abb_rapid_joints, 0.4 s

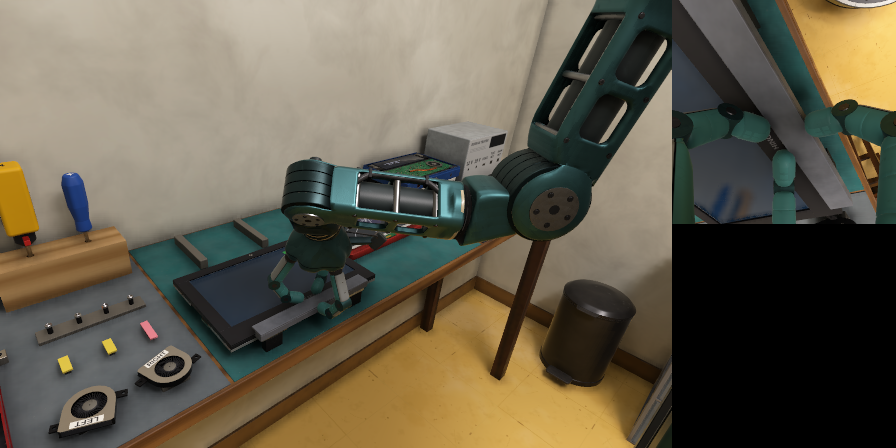R joints -47 7 87 -44 -100 -77, 371 188 861, 11 0 -99, -51 86 -6, 29, tips 0 -21 135, 23 13 137, -18 11 135. Torso joints 803. Base. Camera -26 534 1269, 64 -63 -45, -68 -73 6
MoveAbsJ [-47.2,6.7,87.4,-43.5,-100.2,-77.3], vmax, fine, tool0;
g_MoveTo 28.9;
Set_thumb [0.0,-20.9,134.8];
Set_index [22.8,13.2,137.2];
Set_middle [-18.2,10.5,135.2];
Set_torso [802.8];
Set_base [0.0,0.0,0.0];

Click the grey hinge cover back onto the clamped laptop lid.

MoveAbsJ [-46.6,6.0,86.9,-43.3,-98.8,-76.7], vmax, fine, tool0;
g_MoveTo 14.5;
Set_thumb [0.0,-17.9,133.2];
Set_index [8.8,6.2,128.2];
Set_middle [-8.2,8.5,130.2];
Set_base [0.1,0.0,0.0];
